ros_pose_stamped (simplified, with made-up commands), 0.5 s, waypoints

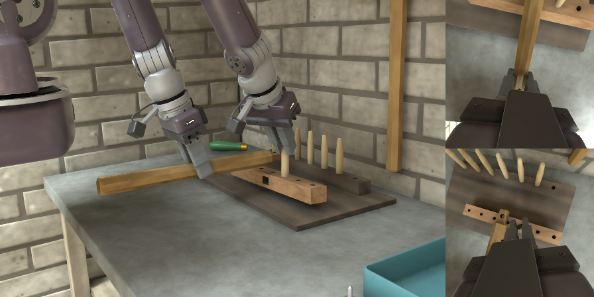R 557 -40 118, 49 22 -85, 42 -91 0, 13. L 395 13 90, 33 -1 -94, -1 -100 0, 27. Base. Camera -1 -812 348, 46 85 -23, 87 -49 -5
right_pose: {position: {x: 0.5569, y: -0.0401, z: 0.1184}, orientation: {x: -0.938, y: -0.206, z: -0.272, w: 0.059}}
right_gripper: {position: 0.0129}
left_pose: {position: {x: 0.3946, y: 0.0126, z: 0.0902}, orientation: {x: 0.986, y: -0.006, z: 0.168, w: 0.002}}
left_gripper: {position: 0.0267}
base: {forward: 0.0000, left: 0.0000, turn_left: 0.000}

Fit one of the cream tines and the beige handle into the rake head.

right_pose: {position: {x: 0.6163, y: 0.0047, z: 0.1123}, orientation: {x: -0.936, y: -0.206, z: -0.280, w: 0.058}}
right_gripper: {position: 0.0000}
left_pose: {position: {x: 0.3953, y: 0.0484, z: 0.0611}, orientation: {x: 0.988, y: -0.006, z: 0.156, w: 0.001}}
left_gripper: {position: 0.0166}
base: {forward: 0.0001, left: 0.0000, turn_left: 0.000}
